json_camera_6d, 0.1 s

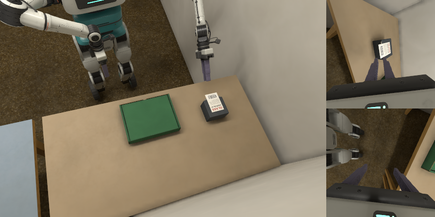R -344 -235 1174, -8 44 89, 43 82 -37, 100. L 253 -172 1171, 17 94 28, 26 23 -94, 18. Base. Camera 1959, 10 -40 -91
{"right": {"position": [-0.344, -0.235, 1.174], "rotation": [0.899, -0.356, 0.254, 0.431, 0.823, -0.370], "gripper": 0.100}, "left": {"position": [0.253, -0.172, 1.171], "rotation": [0.951, -0.232, 0.204, 0.258, 0.234, -0.937], "gripper": 0.018}, "base": [0.000, 0.000, 0.000]}

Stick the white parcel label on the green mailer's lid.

{"right": {"position": [-0.344, -0.236, 1.174], "rotation": [0.899, -0.356, 0.254, 0.431, 0.823, -0.370], "gripper": 0.100}, "left": {"position": [0.269, -0.162, 1.184], "rotation": [0.951, -0.234, 0.203, 0.257, 0.234, -0.938], "gripper": 0.018}, "base": [0.000, 0.000, 0.000]}
